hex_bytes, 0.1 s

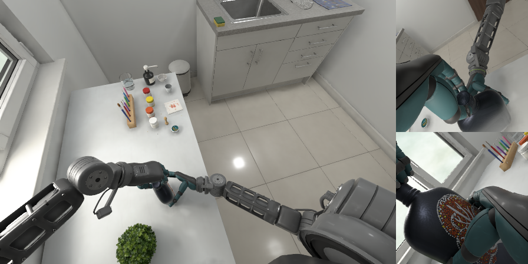R -139 686 137, -82 5 -57, -57 -3 82, 96, tips 15 -13 122, 22 112 120, 5 111 123, -12 111 120. L -140 554 135, 0 100 0, -92 0 -39, 21, tips 15 -27 124, 20 -65 125, 4 -62 125, -13 -58 122. Base. Camera 814, 0 85 52, 100 0 0

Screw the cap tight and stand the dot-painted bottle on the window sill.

80080080080080080003580080080080080080080080080080080080080080080080B7E7A8CEF0800800800800800800800800800800800800800800800
